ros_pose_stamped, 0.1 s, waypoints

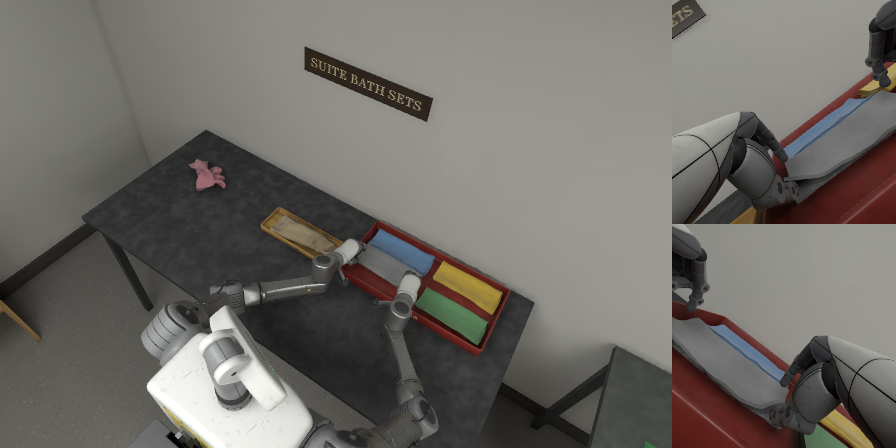R 813 -72 54, 55 9 -83, 82 13 56, 17, tips 15 27 134, 16 74 136, 7 46 80, -11 43 71. L 816 140 55, 56 -7 -83, -82 10 -56, 17, tips 15 -27 134, 17 -75 136, 7 -47 79, -11 -44 71. Base. Camera -101 -287 1433, 55 33 -77, 57 -82 6
right_pose: {position: {x: 0.8135, y: -0.0724, z: 0.0538}, orientation: {x: 0.620, y: 0.729, z: 0.221, w: 0.188}}
right_gripper: {position: 0.0169}
right_thumb: {thumb_x: 0.0147, thumb_y: 0.0271, thumb_z: 0.1341}
right_index: {index_x: 0.0164, index_y: 0.0739, index_z: 0.1356}
right_middle: {middle_x: 0.0072, middle_y: 0.0465, middle_z: 0.0797}
right_ring: {ring_x: -0.0106, ring_y: 0.0432, ring_z: 0.0712}
left_pose: {position: {x: 0.8155, y: 0.1404, z: 0.0548}, orientation: {x: -0.635, y: 0.715, z: -0.219, w: 0.194}}
left_gripper: {position: 0.0175}
left_thumb: {thumb_x: 0.0147, thumb_y: -0.0271, thumb_z: 0.1340}
left_index: {index_x: 0.0165, index_y: -0.0748, index_z: 0.1357}
left_middle: {middle_x: 0.0067, middle_y: -0.0469, middle_z: 0.0789}
left_ring: {ring_x: -0.0108, ring_y: -0.0436, ring_z: 0.0712}
base: {forward: 0.0000, left: 0.0000, turn_left: 0.000}

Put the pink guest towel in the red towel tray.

right_pose: {position: {x: 0.7992, y: -0.0729, z: 0.0668}, orientation: {x: 0.620, y: 0.729, z: 0.221, w: 0.188}}
right_gripper: {position: 0.0163}
right_thumb: {thumb_x: 0.0143, thumb_y: 0.0267, thumb_z: 0.1337}
right_index: {index_x: 0.0163, index_y: 0.0734, index_z: 0.1355}
right_middle: {middle_x: 0.0071, middle_y: 0.0466, middle_z: 0.0799}
right_ring: {ring_x: -0.0107, ring_y: 0.0430, ring_z: 0.0702}
left_pose: {position: {x: 0.8011, y: 0.1397, z: 0.0672}, orientation: {x: -0.636, y: 0.715, z: -0.217, w: 0.192}}
left_gripper: {position: 0.0174}
left_thumb: {thumb_x: 0.0147, thumb_y: -0.0268, thumb_z: 0.1340}
left_index: {index_x: 0.0162, index_y: -0.0746, index_z: 0.1354}
left_middle: {middle_x: 0.0067, middle_y: -0.0470, middle_z: 0.0797}
left_ring: {ring_x: -0.0108, ring_y: -0.0436, ring_z: 0.0709}
base: {forward: 0.0000, left: -0.0006, turn_left: 0.000}
